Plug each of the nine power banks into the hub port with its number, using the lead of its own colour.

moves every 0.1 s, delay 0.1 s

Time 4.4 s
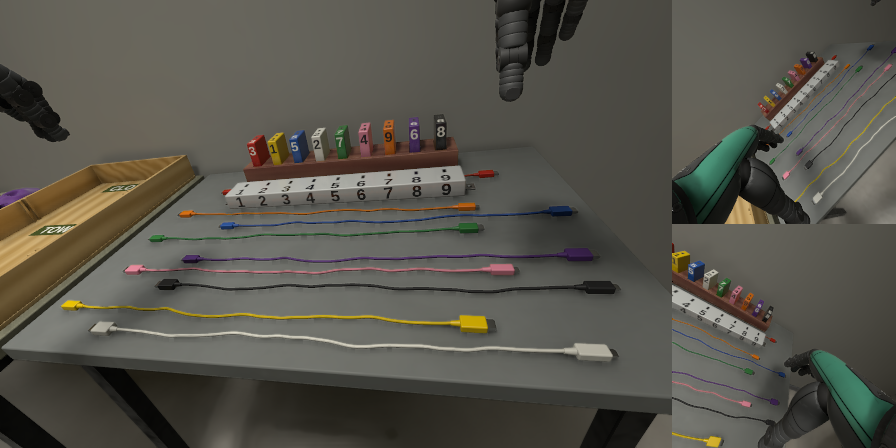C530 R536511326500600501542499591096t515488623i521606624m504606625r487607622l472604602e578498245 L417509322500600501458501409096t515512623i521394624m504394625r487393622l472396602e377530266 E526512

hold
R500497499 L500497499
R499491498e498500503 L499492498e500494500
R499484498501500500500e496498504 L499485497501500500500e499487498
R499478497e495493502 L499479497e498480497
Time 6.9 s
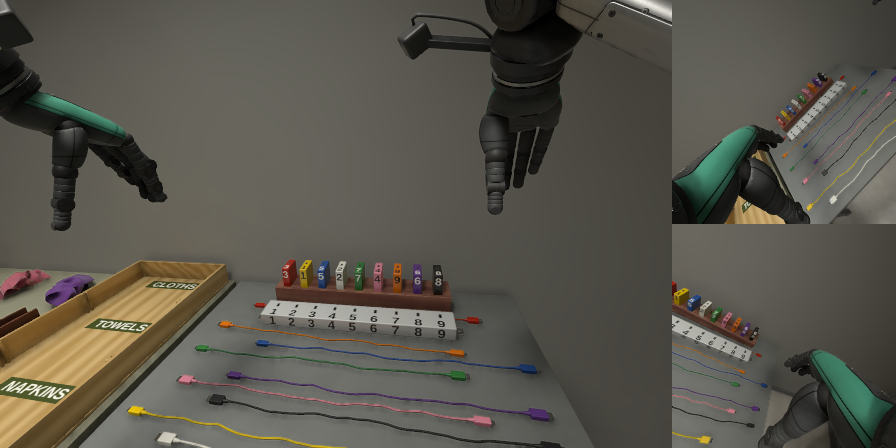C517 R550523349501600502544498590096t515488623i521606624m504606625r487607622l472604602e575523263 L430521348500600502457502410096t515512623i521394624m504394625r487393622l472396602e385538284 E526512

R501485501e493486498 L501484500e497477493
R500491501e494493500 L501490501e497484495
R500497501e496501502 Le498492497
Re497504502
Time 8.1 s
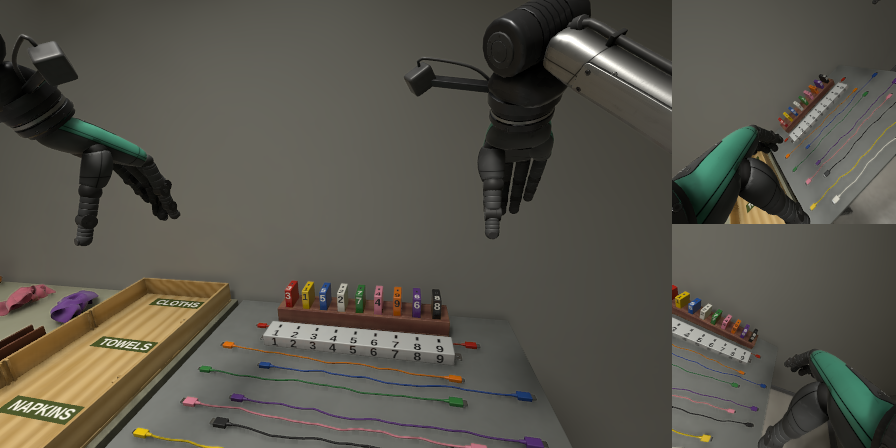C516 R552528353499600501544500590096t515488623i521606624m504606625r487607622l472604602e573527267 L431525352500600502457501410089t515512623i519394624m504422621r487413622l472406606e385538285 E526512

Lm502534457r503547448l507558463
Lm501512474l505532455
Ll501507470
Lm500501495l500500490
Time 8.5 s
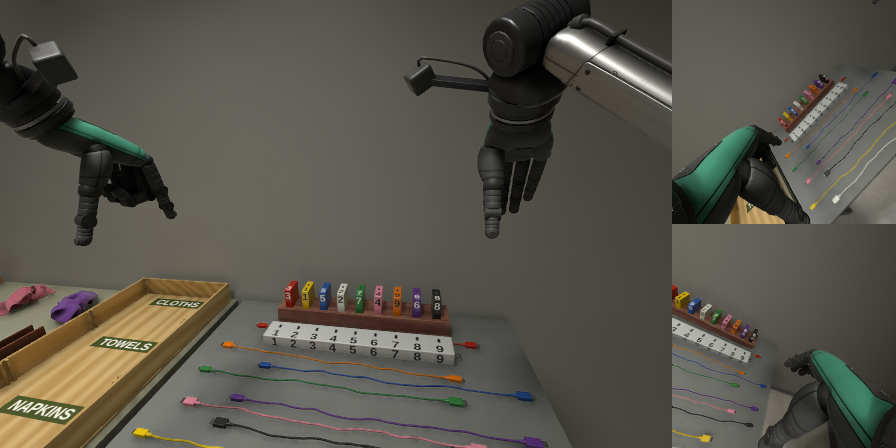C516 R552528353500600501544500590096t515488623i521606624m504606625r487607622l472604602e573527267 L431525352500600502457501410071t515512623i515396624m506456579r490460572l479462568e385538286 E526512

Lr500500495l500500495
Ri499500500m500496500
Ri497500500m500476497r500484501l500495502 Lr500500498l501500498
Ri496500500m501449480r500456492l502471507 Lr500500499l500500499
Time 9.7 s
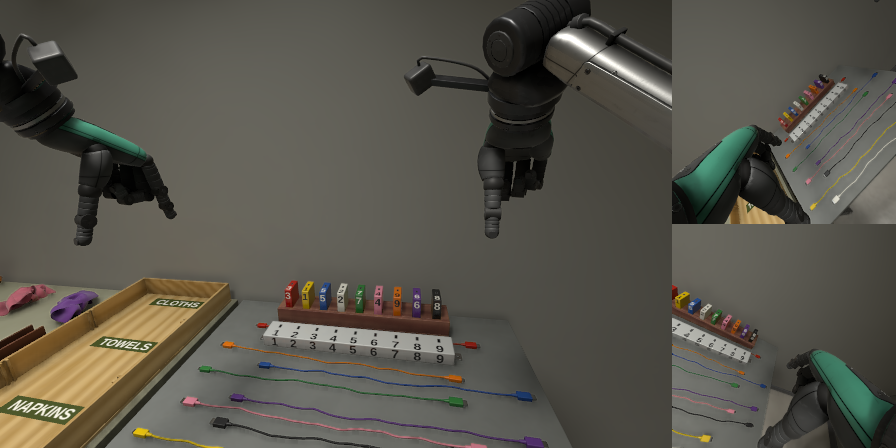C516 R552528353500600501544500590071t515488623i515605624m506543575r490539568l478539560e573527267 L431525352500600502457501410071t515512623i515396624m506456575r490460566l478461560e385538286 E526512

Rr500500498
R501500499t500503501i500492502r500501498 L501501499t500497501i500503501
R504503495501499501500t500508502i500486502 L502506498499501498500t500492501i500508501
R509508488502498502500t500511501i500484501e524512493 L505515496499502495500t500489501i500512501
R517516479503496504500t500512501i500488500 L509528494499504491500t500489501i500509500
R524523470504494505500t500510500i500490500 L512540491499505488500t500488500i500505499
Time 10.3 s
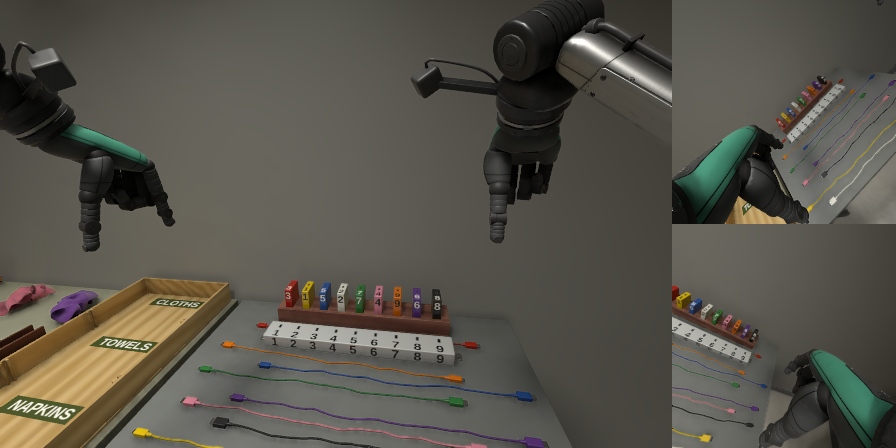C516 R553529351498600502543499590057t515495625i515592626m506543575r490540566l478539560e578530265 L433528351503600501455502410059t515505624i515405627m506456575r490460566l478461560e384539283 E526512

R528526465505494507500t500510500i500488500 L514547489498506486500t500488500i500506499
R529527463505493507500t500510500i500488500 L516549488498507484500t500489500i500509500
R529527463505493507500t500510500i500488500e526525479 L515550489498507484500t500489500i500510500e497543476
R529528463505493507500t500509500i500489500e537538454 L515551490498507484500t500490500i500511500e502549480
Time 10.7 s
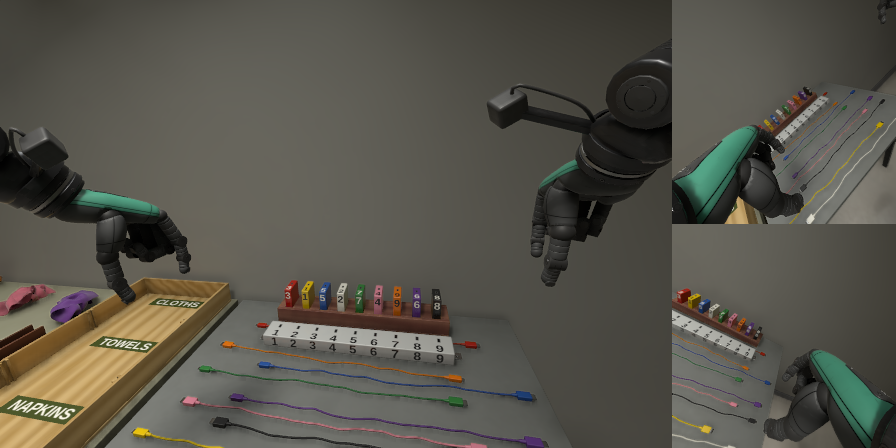C516 R563539338490599509535495593037t515508625i515577626m506543575r490540566l478539560e597546255 L439546347521598498449509414040t515490625i515415626m506456575r490460566l478461560e378547270 E526512

R529528463506493508500t500509500i500494500 L518555490498508483500t500491500i500511500e503545477
R530531463505493508500t500509500i500496500 L518557489498508483500t500491500i500512500
R530526464505493508500t500511500 L516549489498507485500t500491500i500506500
R529527463505493508500t500510498i501487497m500500499r500500499l501500499 L514546490498506486500t500497500i500505500
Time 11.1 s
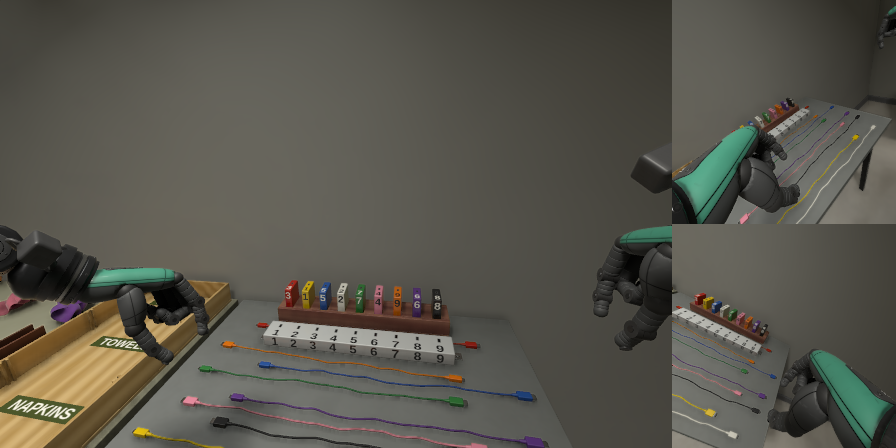C516 R576552321478596517526489596019t515521625i515568626m506543574r490540566l478539560e612565228 L447569342545589491443521420019t515478625i515430626m506456574r490460566l478461560e379566258 E526512

R529528463505493507500t500502500i500499500m500501500r501500500 L510536492499504489500i500503499
R529528464505493507500t500501500r500500501 L506523495499503493500t500495498i500509498m500500499l501499499
R529528464505493507500i499506501r500500501 L503511498500502496500t500498500i500501500m500500499l501500500
R529528464505493508500 Lm500500501
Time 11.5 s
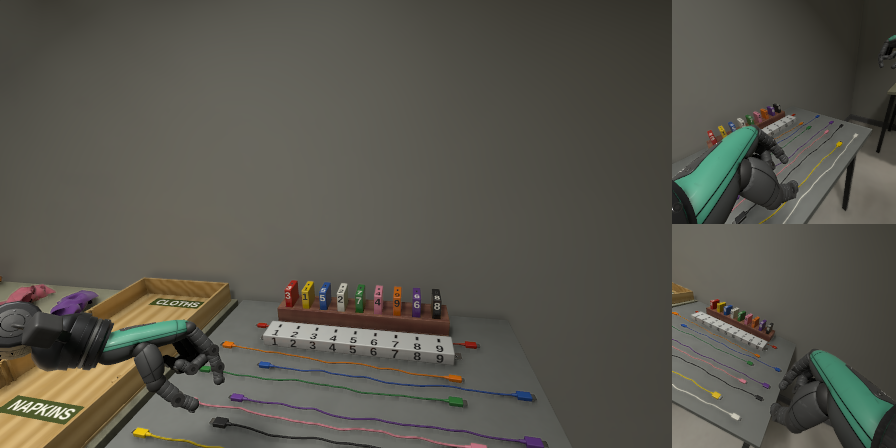C516 R588564306467592522518483597013t515526625i516565626m506544574r490540566l479539559e616570199 L452582339556582486442527423011t515473624i516437625m506456574r490460566l479461559e381571254 E526512

R528527466505493507500m500499500e491507443 Lm500500501
R526526468505493507500e483520459 Li499499500
R526527468505493507500e477530469 L500500500
R527527468504494506500e475531476
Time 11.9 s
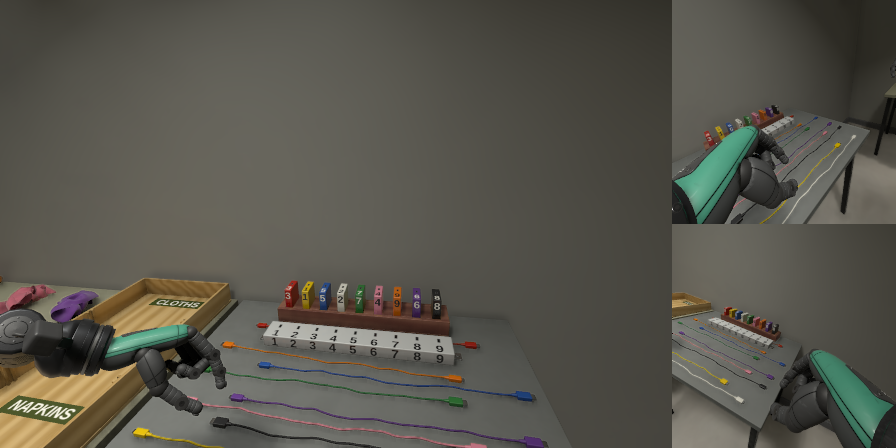C516 R599574293456586526510476597013t515527625i515566625m506543575r490540566l479539559e610577180 L452583339557581486442528424013t515473625i515434626m506456575r490460566l479461560e381571254 E526512

R522523473503495505500e479525485
R515516482502497504500
R507509491501498502500
R502504496
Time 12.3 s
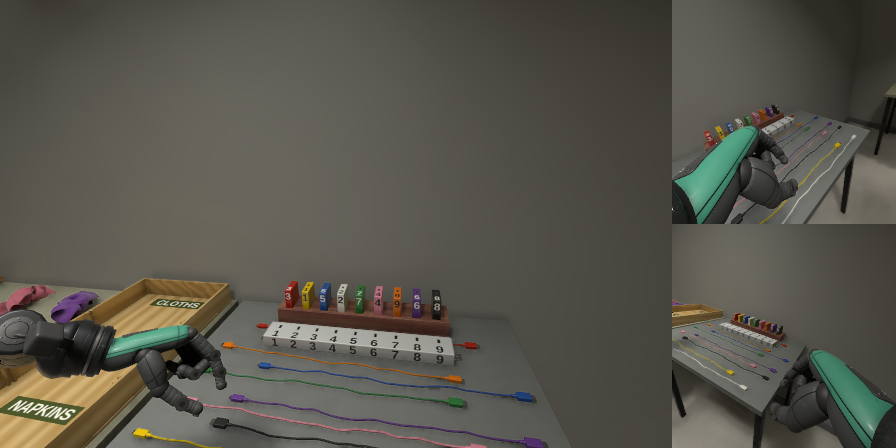C516 R606582283450582527506472596013t515527625i515566625m506543575r490540566l479539559e604584175 L452583339557581486442528424013t515473625i515434626m506456575r490460566l479461560e381571254 E526512

hold
R500500500
E499501
E489514
E467541
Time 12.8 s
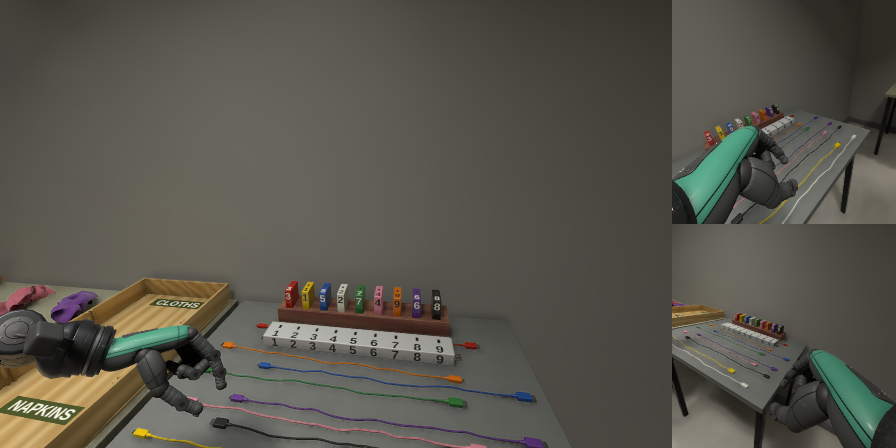C516 R607583282449582527506472596013t515527625i515566625m506543575r490540566l479539559e603585175 L452583339557581486442528424013t515473625i515434626m506456575r490460566l479461560e381571253 E526512

E441574
E422600
E416607
E428592
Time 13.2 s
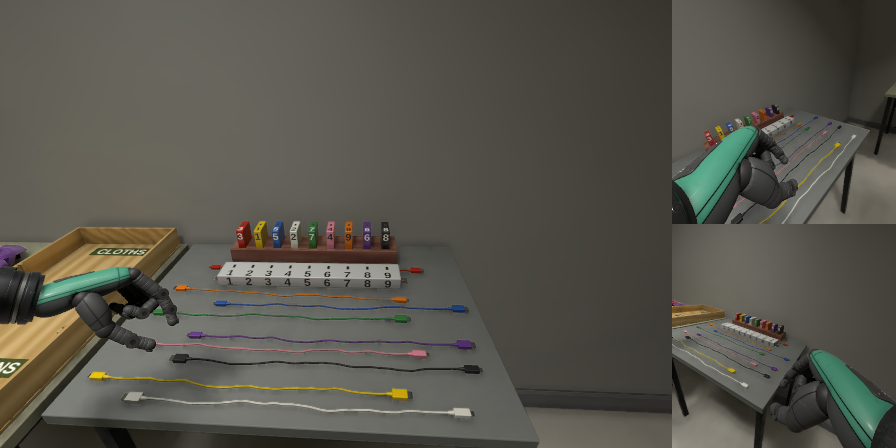C530 R595577302445582517488472595013t515527625i515566625m506543575r490540566l479539559e611579196 L432577330558581497457528414013t515473625i515434626m506456575r490460566l479461560e378566232 E515525

E453560
R500500500
hold
hold
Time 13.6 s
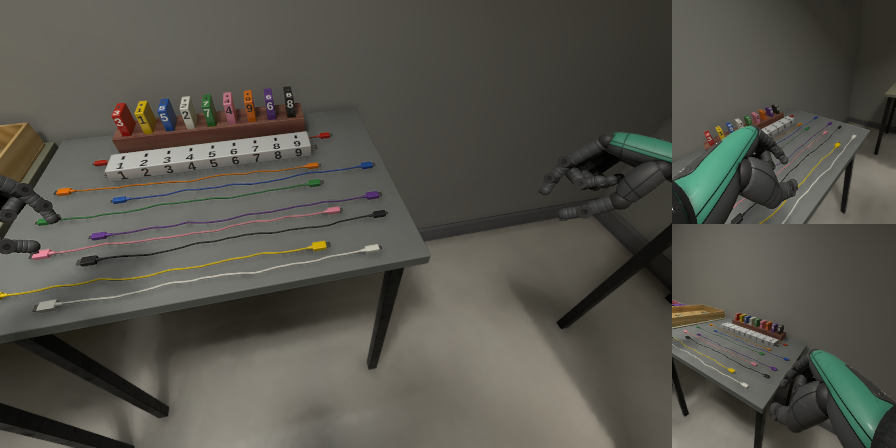C548 R573571327442582503465472589013t515527625i515566625m506543575r490540566l479539559e615572228 L409571314557581511479528406013t515473625i515434626m506456575r490460566l479461560e380559206 E500544

hold
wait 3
B503502502
B509506504
B516510508
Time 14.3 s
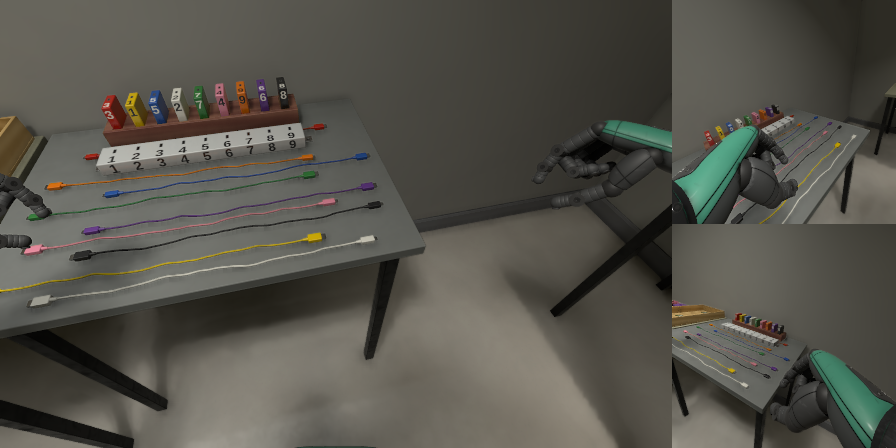C548 R572570328442582503465472589013t515527625i515566625m506543575r490540566l479539559e614572231 L409570314557581512480528406013t515473625i515434626m506456575r490460566l479461560e380559207 E500544

R498501503499500500500 L498502503499500500500 B523514511
B529518514
R499500502 B534521516
B538524519
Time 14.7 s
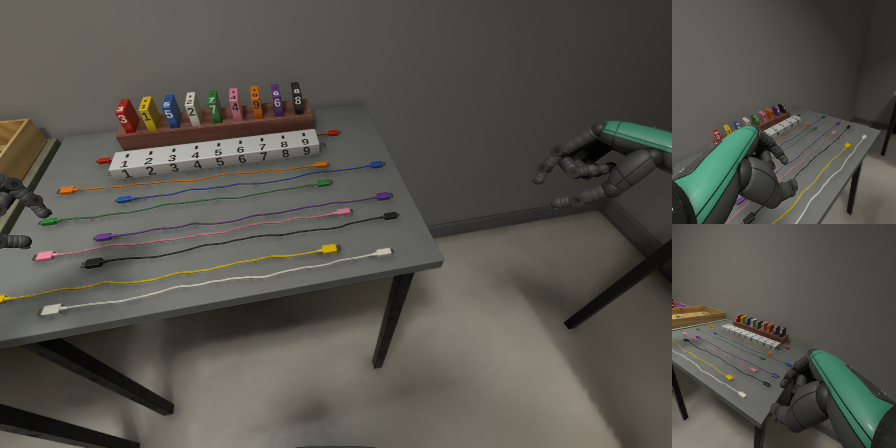C549 R573571328442582503465472589013t515527625i515566625m506543575r490540566l479539559e615572229 L409570314557582511480527406013t515473625i515434626m506456575r490460566l479461560e380559206 E500544

B541526521
B544528523
B546529523
B547530524
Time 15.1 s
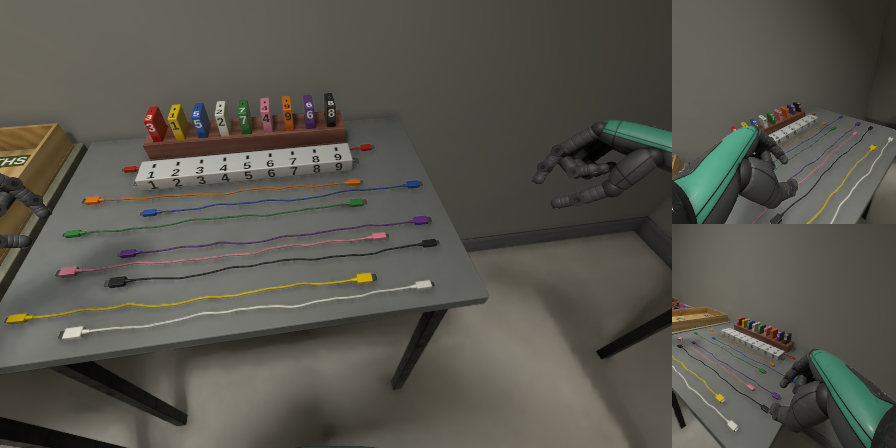C549 R573570328442582502465472589013t515527625i515566625m506543575r490540566l479539559e613572233 L409570314557582511480527406013t515473625i515434626m506456575r490460566l479461560e379559208 E500544

B546530523
B545529523
B544528522
B541526521
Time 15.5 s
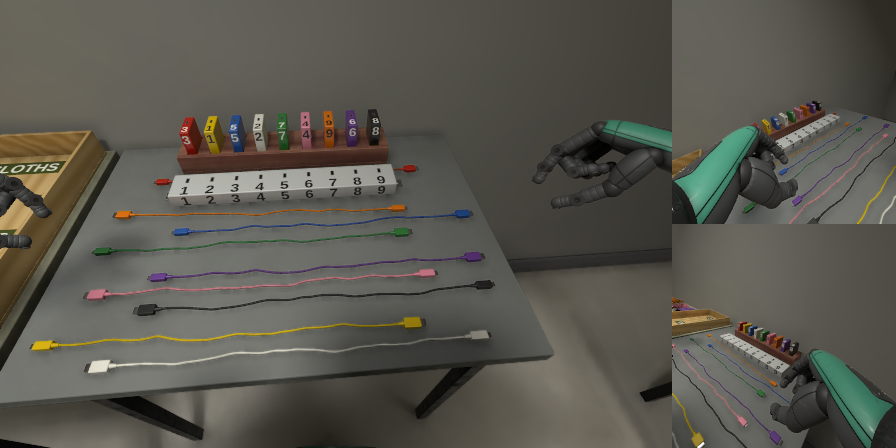C549 R573570328442582502464472589013t515527625i515566625m506543575r490540566l479539559e614572232 L409571314557581511480527406013t515473625i515434626m506456575r490460566l479461560e379559207 E500544

B537523518
B532520516
B526517513
B520513510
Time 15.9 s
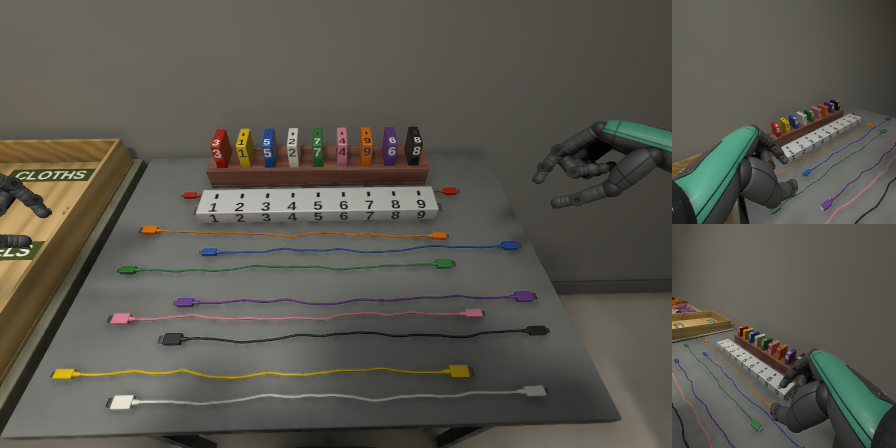C549 R573570328442582502464473589013t515527625i515566625m506543575r490540566l479539559e615572229 L409571314557581511480527406013t515473625i515434626m506456575r490460566l479461560e381558205 E500544

B514508507
B508504504
hold
hold
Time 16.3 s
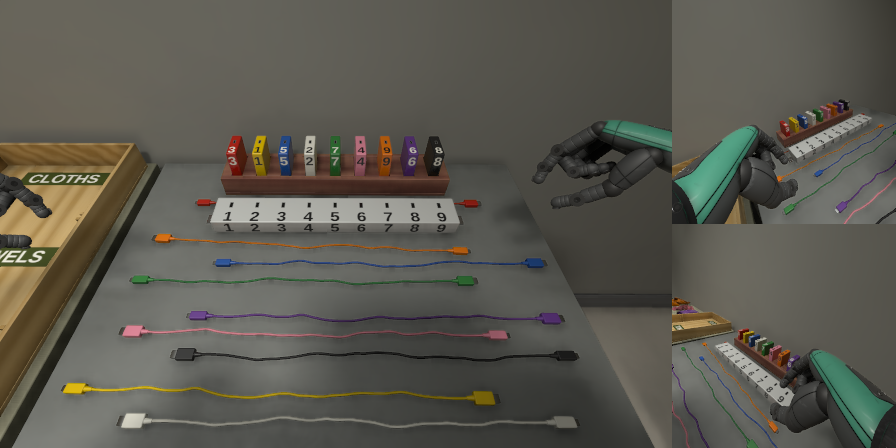C549 R573570328442582502464473589013t515527625i515566625m506543575r490540566l479539559e615572229 L409571314557581511480527406013t515473625i515434626m506456575r490460566l479461560e381559205 E500544

hold
hold
hold
hold
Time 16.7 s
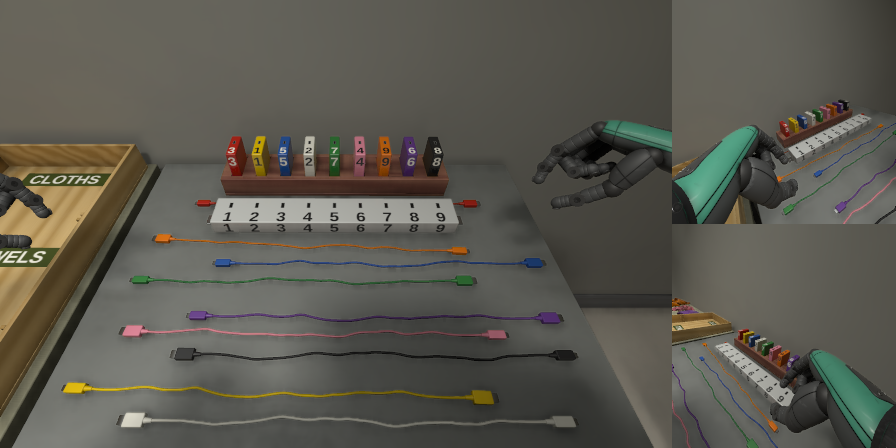C549 R573570328442582502465472589013t515527625i515566625m506543575r490540566l479539559e615572229 L409570314557582511480527406013t515473625i515434626m506456575r490460566l479461560e380559206 E500544

hold
hold
R500505506500502497500t500501500i500499500
R499511514499504493500
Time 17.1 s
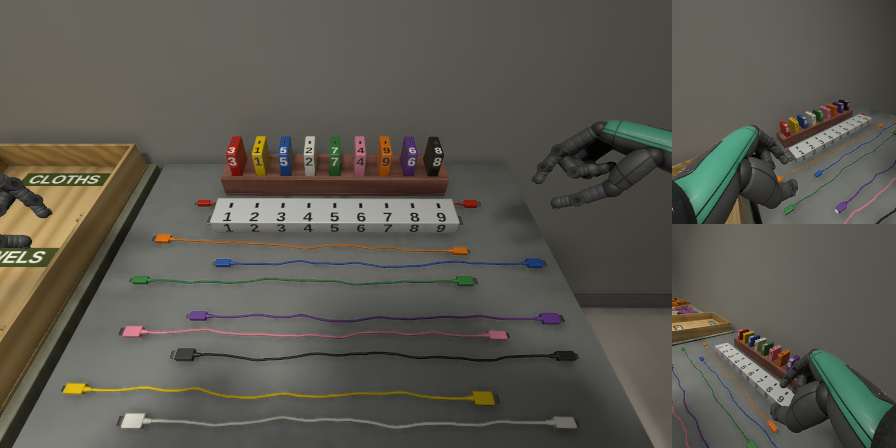C549 R573570328442582502465472589013t515527625i515566625m506543575r490540566l479539559e615572229 L409570314557582511480527406013t515473625i515434626m506456575r490460566l479461560e380559206 E500544

R499519524498507489500
R499525531498509485500
R499529534498510483500
R500529535498510483500
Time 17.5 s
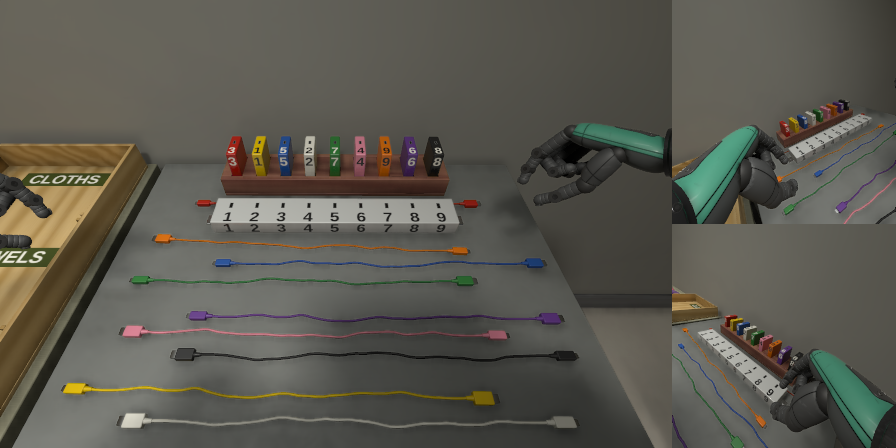C549 R573579338458590504470481593011t515528625i515565625m506543575r490540566l479539559e618565237 L409570314557582511480527406013t515473625i515434626m506456575r490460566l479461560e380559206 E500544

R499529535498510483500
R498529536499511483500
R498529536499511482500
R498530536498510482500
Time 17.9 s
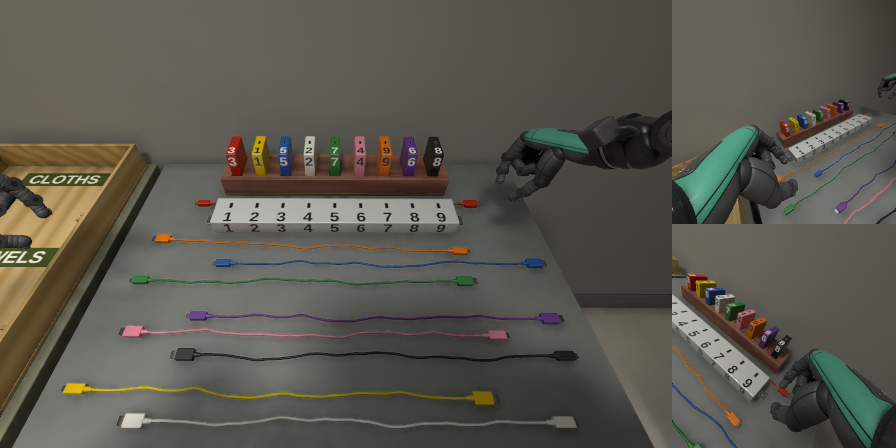C549 R573592353481598505480491598011t515528625i515565625m506543575r490540566l479539559e614567251 L409570314557582511480527406013t515473625i515434626m506456575r490460566l479461560e380559206 E500544

R498531537498510482500
R497533536499510483500
R497538532499510484500
R498542526499508486500
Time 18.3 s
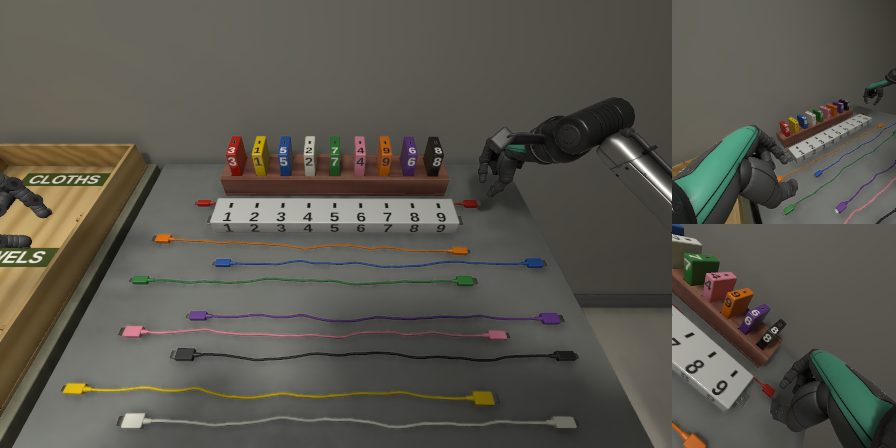C549 R574603366502600503491498600011t515528625i515565625m506543575r490540566l479539559e605571262 L409570314557582511480527406013t515473625i515434626m506456575r490460566l479461560e380559206 E500544

R498536517500506490500
R499525509500503494500
R499513503
R500505501
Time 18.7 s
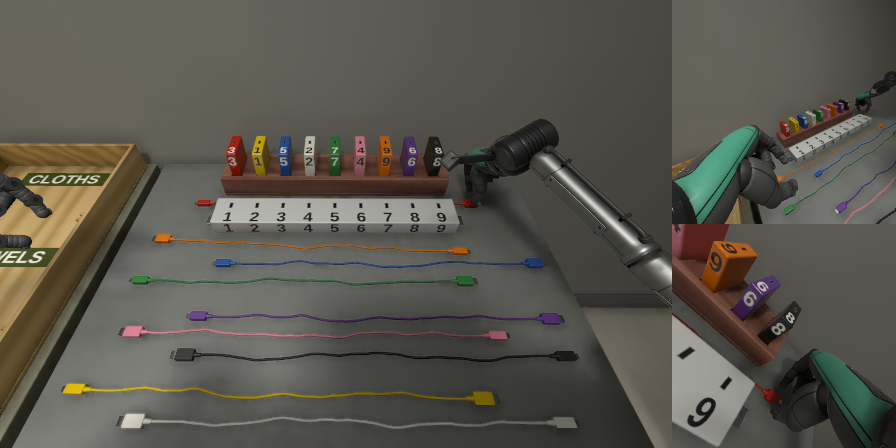C549 R574618374517599500500500600011t515528625i515565625m506543575r490540566l479539559e595575270 L409571314557582511480527406013t515473625i515434626m506456575r490460566l479461560e380559206 E500544

hold
hold
hold
R500505500
R499511500
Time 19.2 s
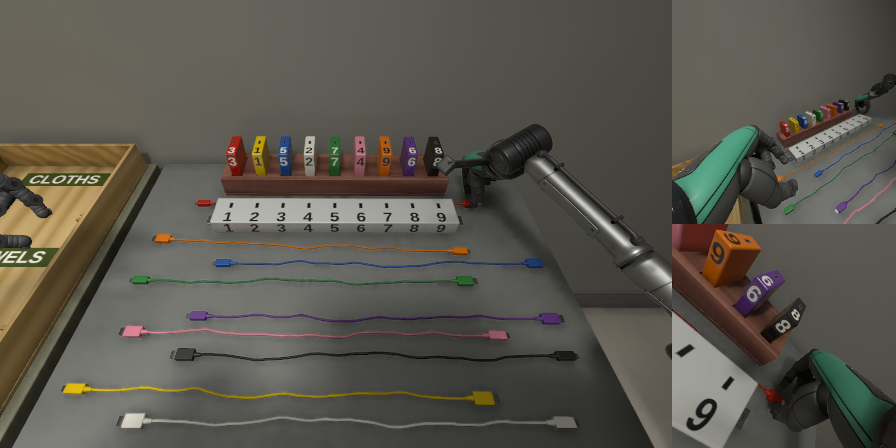C549 R574619374517599500500500600011t515528625i515565625m506543575r490540566l479539559e595575270 L409571314557582511480527406013t515473625i515434626m506456575r490460566l479461560e380559206 E500544

R499514499
R500512500
R500507500
hold
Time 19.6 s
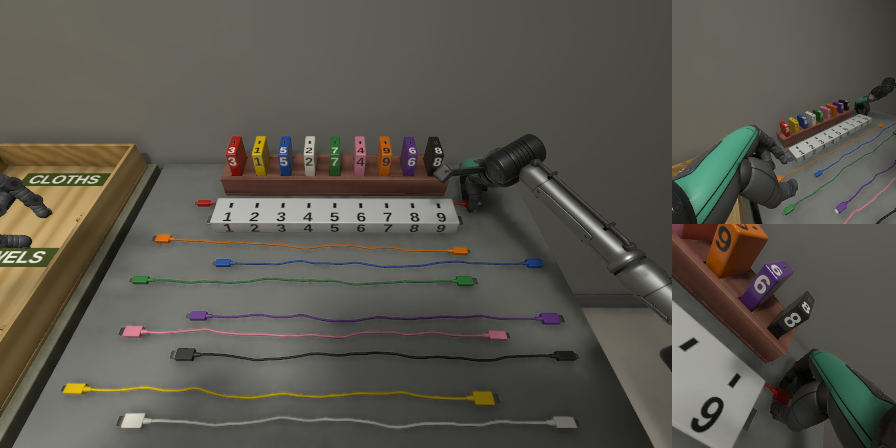C549 R574623375517599500500500600011t515527625i515564625m506543575r490540566l479539559e594577270 L409570314557581511480527406013t515473625i515434626m506456575r490460566l479461560e380559206 E500544

Ri500501500
hold
R500503499i500502501
R500500499
R500496500
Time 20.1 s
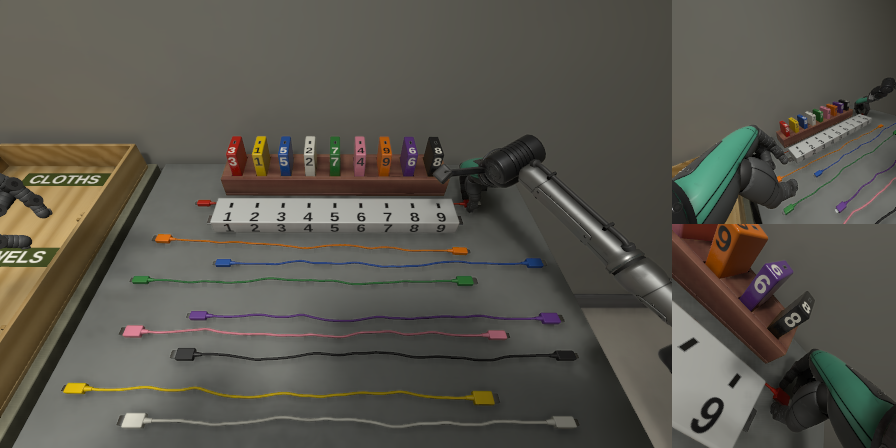C549 R574623374517599500500500600011t515528625i515565626m506543574r490540566l479539559e594577269 L409571314557581511480527406013t515473625i515434626m506456575r490460566l479461560e380559206 E500544

R500492500500501500500
R500490500
R500493500i500499499
hold
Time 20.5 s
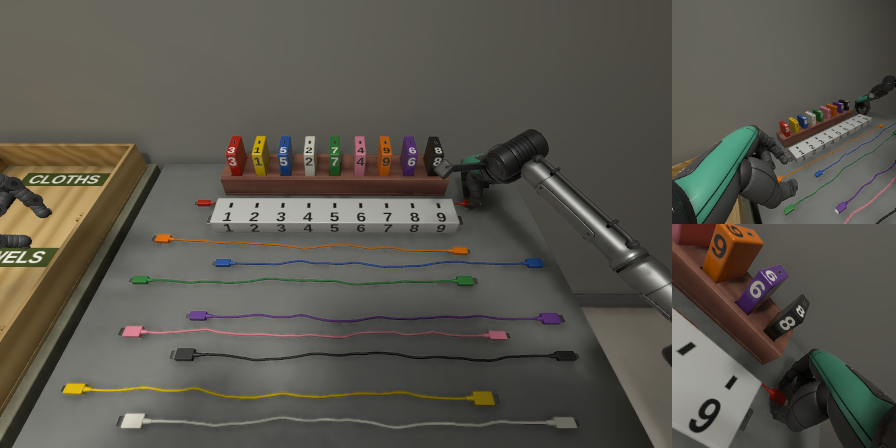C549 R574621374517598500501500600012t515528625i515566626m506543574r490540566l479539559e595576269 L409570314557582511480527406013t515473625i515434626m506456575r490460566l479461560e380559206 E500544

hold
hold
R502503500
R504506500
R504509499
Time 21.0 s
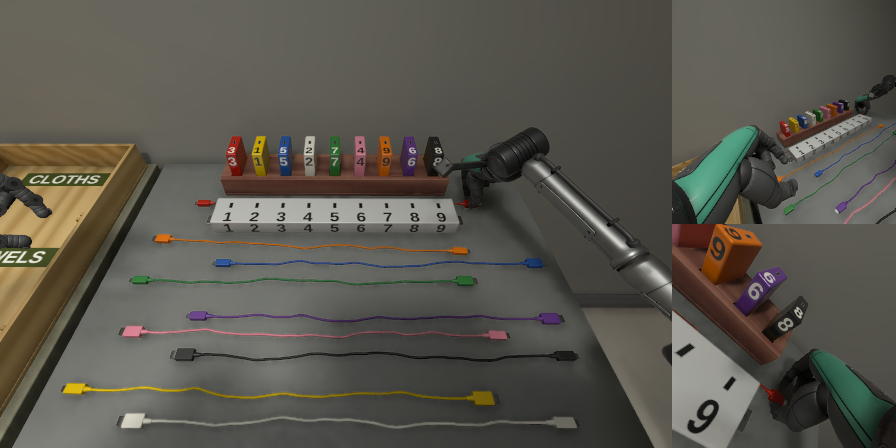C549 R574621374517598500501500600011t515528625i516565625m506543575r490540566l479539559e595576270 L409570314557582511480527406013t515473625i515434626m506456575r490460566l479461560e380559206 E500544

R502510500
hold
hold
hold
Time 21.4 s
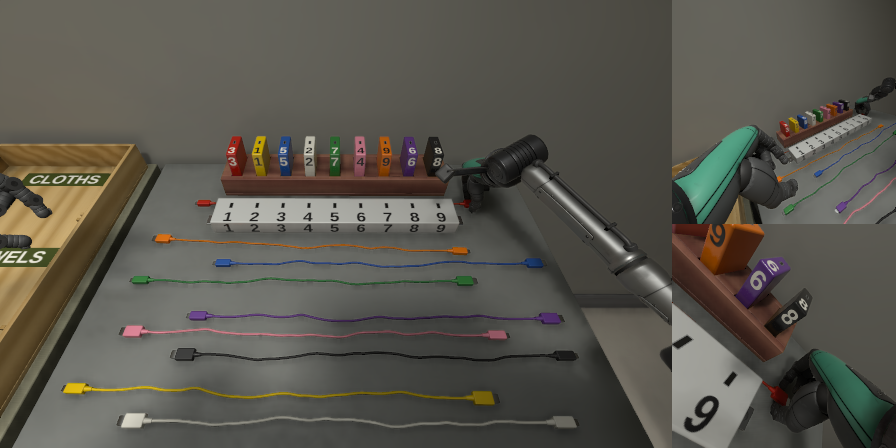C549 R575623375517598500501500600011t515527625i516565625m506543575r490540566l479539559e595577270 L409571314557581511480527406013t515473625i515434626m506456575r490460566l479461560e380559206 E500544

R500499500i499501501
R500495499t500501500
R500492500
R500491500
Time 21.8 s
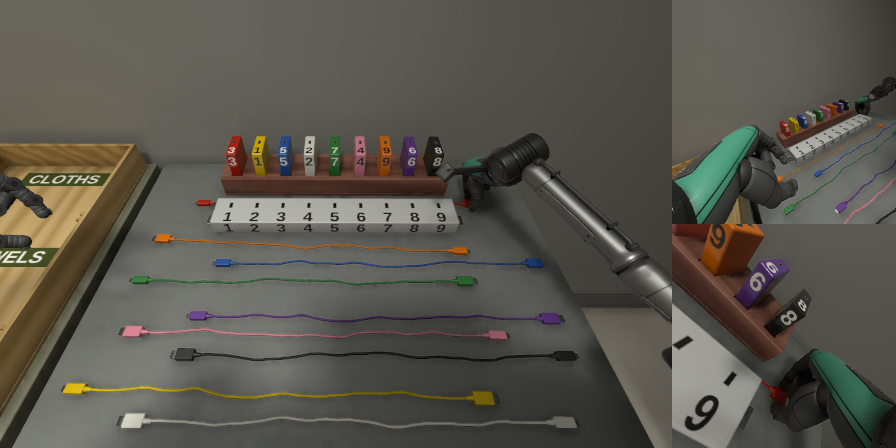C549 R575622374517599500501500600011t515528625i515566626m506543574r490540566l479539559e595576269 L409570314557582511480527406013t515473625i515434626m506456575r490460566l479461560e380559206 E500544

R500493500
hold
Ri500499499
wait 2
R498503499
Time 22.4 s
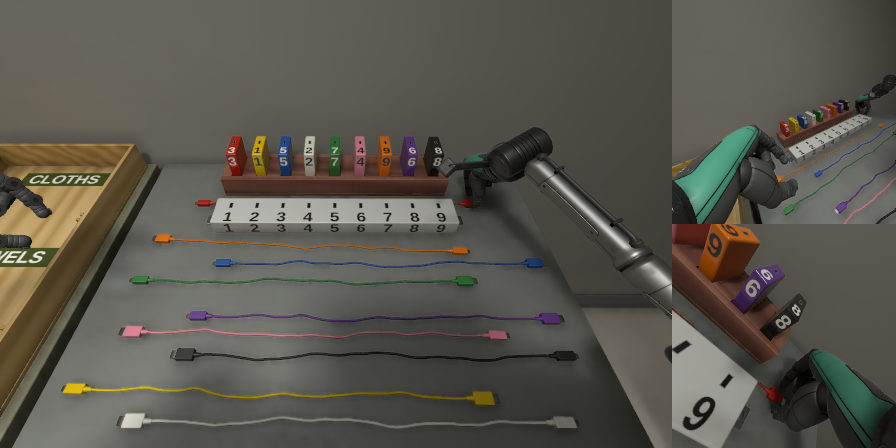C549 R575620374517599500501500600011t515528625i515565625m506543574r490540566l479539559e595576269 L409570314557582511480527406013t515473625i515434626m506456575r490460566l479461560e380559206 E500544

R496507499
R496510499
R498510500
hold
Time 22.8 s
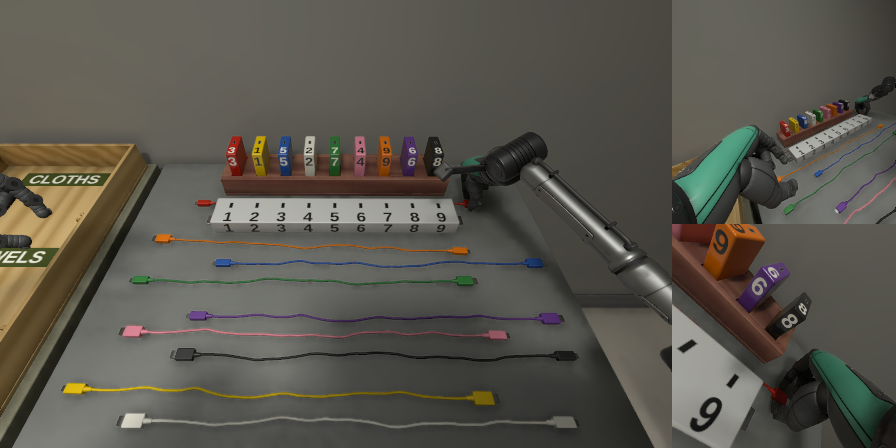C549 R574623374517599500501500600011t515528625i515565625m506543575r490540566l479539559e594577269 L409570314557582511480527406013t515473625i515434626m506456575r490460566l479461560e380559206 E500544

R500504499
hold
Rt501500500
Rt501503500i500499501
Rt501506500i501496501
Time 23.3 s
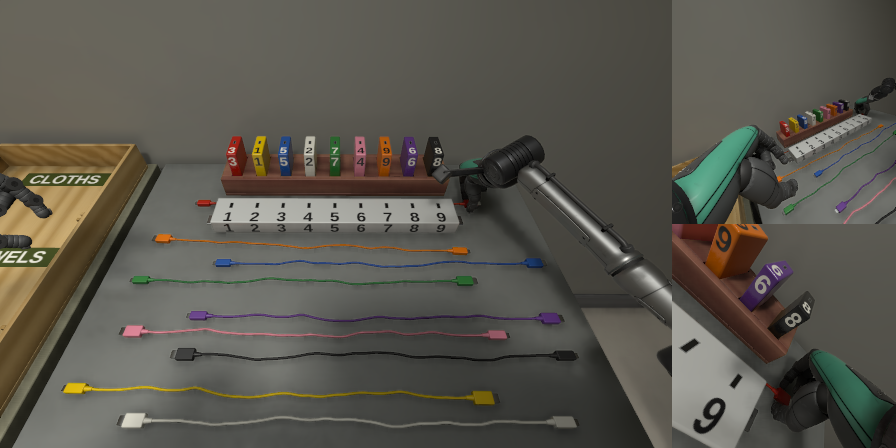C549 R574623374517599500501500600011t514528625i515565625m506543575r490540566l479539559e594577269 L409571314557581511480527406013t515473625i515434626m506456575r490460566l479461560e380559206 E500544

hold
Rt500505500i501493500
Rt500501500i500496499
Rt500506498i501492497m500500499r500500499
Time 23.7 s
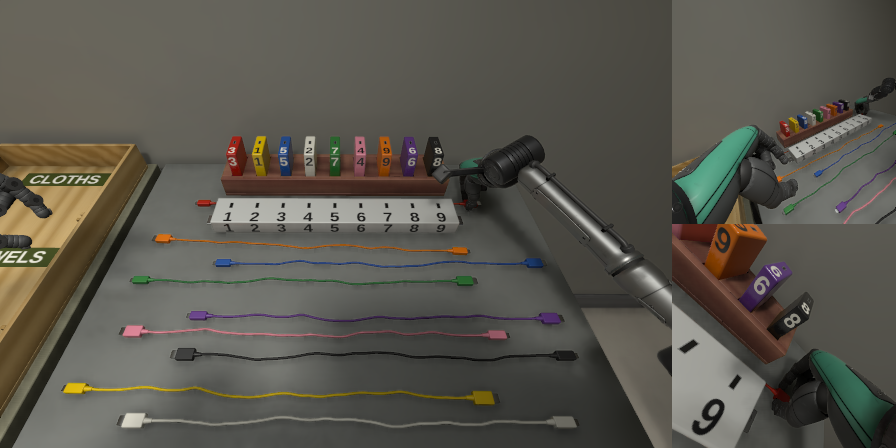C549 R574623375517599501501499600005t515532625i515563627m506543574r490540566l479539559e594577269 L409571314557581511480527406013t515473625i515434626m506456575r490460566l479461560e380559206 E500544

Rt501510497i502488496m500500497r500500497l500500498
Rt501511496i502487496
Rm500500497r500500497l501500497
Rm500500497r500500497
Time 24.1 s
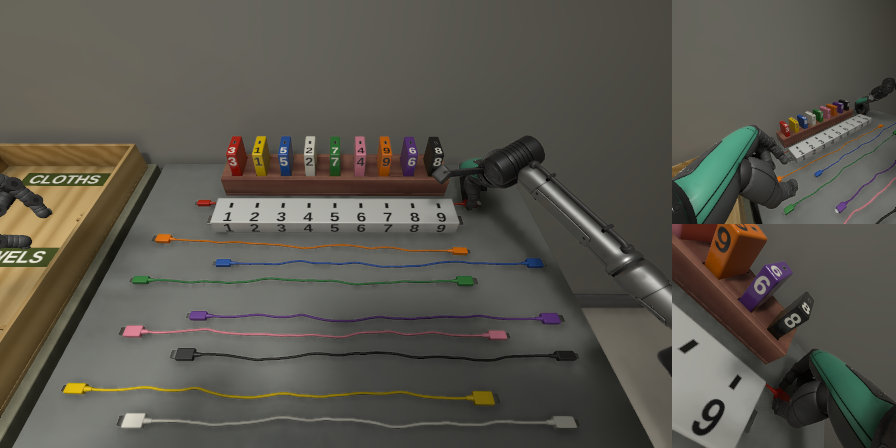C549 R574623374517599501501499600004t515534624i515562626m506543572r490540564l479539557e594577269 L409571314557581511480527406013t515473625i515434626m506456575r490460566l479461560e380559206 E500544

R501503499m500500497r500500497l501501497
R501498499
R501491499m500500497r500500497l500500498
R500485500t501509498i502490497m500500497l500500498
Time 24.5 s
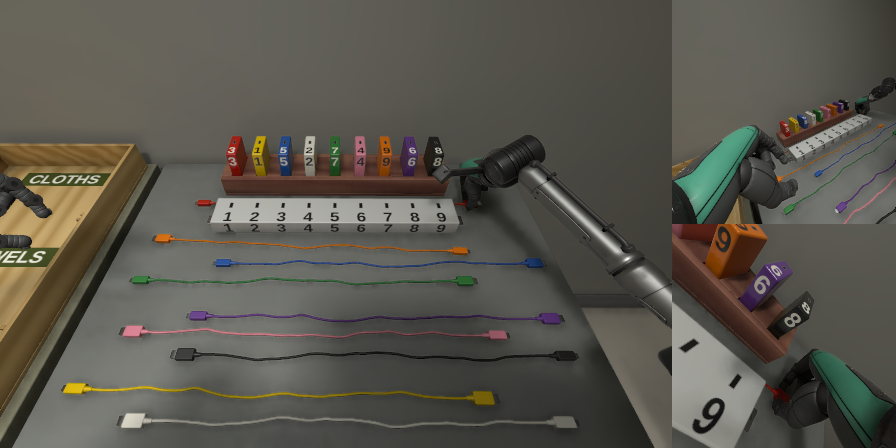C549 R574623374517599500501500600004t515533624i515561626m506544569r490540561l479540554e594577269 L409571314557581511480527406013t515473625i515434626m506456575r490460566l479461560e380559206 E500544

R500483500t501506499i501494498m500500497r500501497
R500489499t501505499i501495499m500501498r499501499l500501499
Rr499502500l500501500
R500500500m500500501l500501501
